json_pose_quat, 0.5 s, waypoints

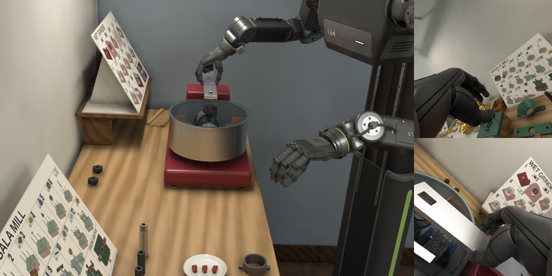R 319 -411 267, 1 -2 -100, 92 -40 1, 34, tips 12 15 104, 20 62 106, 5 62 105, -9 36 47, -18 35 43. L 501 309 304, 57 0 -82, -82 0 -57, 22, tips 12 -22 104, 18 -57 106, 3 -57 106, -11 -58 102, -23 -59 92. Base. Camera 1050 1076 795, -40 -82 -40, -90 42 5
{"right": {"position": [0.319, -0.411, 0.267], "rotation": [0.009, 0.837, 0.547, -0.002], "gripper": 0.034, "thumb": [0.012, 0.015, 0.104], "index": [0.020, 0.062, 0.106], "middle": [0.005, 0.062, 0.105], "ring": [-0.009, 0.036, 0.047], "little": [-0.018, 0.035, 0.043]}, "left": {"position": [0.501, 0.309, 0.304], "rotation": [0.214, -0.674, 0.674, -0.212], "gripper": 0.022, "thumb": [0.012, -0.022, 0.104], "index": [0.018, -0.057, 0.106], "middle": [0.003, -0.057, 0.106], "ring": [-0.011, -0.058, 0.102], "little": [-0.023, -0.059, 0.092]}, "base": [0.000, 0.000, 0.000]}

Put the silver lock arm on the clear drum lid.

{"right": {"position": [0.319, -0.411, 0.253], "rotation": [0.004, 0.836, 0.549, -0.001], "gripper": 0.019, "thumb": [0.016, 0.051, 0.091], "index": [0.018, 0.043, 0.100], "middle": [0.005, 0.044, 0.099], "ring": [-0.009, 0.035, 0.047], "little": [-0.018, 0.034, 0.043]}, "left": {"position": [0.500, 0.310, 0.303], "rotation": [0.213, -0.675, 0.674, -0.211], "index": [0.018, -0.056, 0.106]}, "base": [0.001, 0.000, 0.000]}
